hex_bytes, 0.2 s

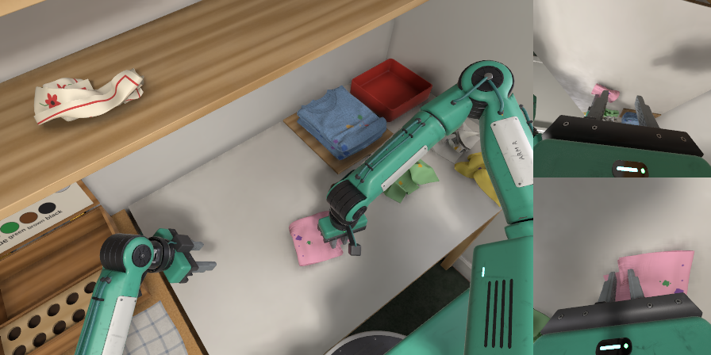R 133 916 432, 0 100 0, -95 0 -32, 22. L -195 778 341, 47 82 32, -57 1 82, 50. Base. Camera 938, -5 81 58, 100 7 0

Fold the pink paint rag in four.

8027E47E2800800800CD98008008008008008008C6800800800
